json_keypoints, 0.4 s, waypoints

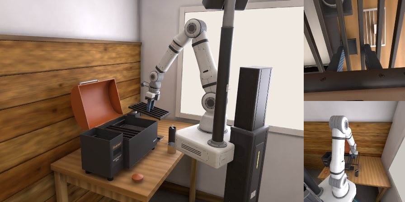R 472 117 234, 18 8 -98, 39 -92 0, 39. Base. Camera -636 1012 631, 75 -62 -23, -63 -77 2
{"arm": {"points": [450.4, 108.2, 351.4, 459.9, 144.4, 233.7, 483.1, 90.5, 233.6]}, "base": [0.0, 0.0, 0.000]}

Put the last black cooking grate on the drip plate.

{"arm": {"points": [437.7, 258.3, 357.2, 435.5, 268.7, 237.3, 444.0, 250.5, 237.2]}, "base": [-0.2, 0.0, 0.000]}
